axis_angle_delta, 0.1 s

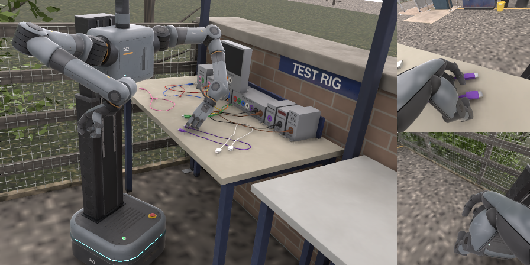R 282 -437 992, 5 -47 -88, -97 18 -15, 19, tips 17 22 108, 26 71 109, 6 44 75, -13 40 66. L 341 152 858, -46 -3 -89, -27 96 11, 16, tips 18 -24 107, 26 -68 109, 6 -44 75, -13 -40 67. Base. Camera 1206 -1253 1568, -46 79 -41, 85 53 7

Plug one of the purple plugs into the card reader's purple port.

right position: 0.0 0.0 0.0; gripper: 1.9; thumb: 0.0 0.0 0.0; index: 0.0 0.0 0.0; middle: 0.0 0.0 0.0; ring: 0.0 0.0 0.0
left position: -0.5 0.0 -0.4; rotation: -0.84 -0.53 0.10 0.2; gripper: 1.6; thumb: 0.0 0.0 0.0; index: 0.0 0.0 0.0; middle: 0.0 0.0 0.0; ring: 0.0 0.0 0.0
base: 0.0 0.0 0.0
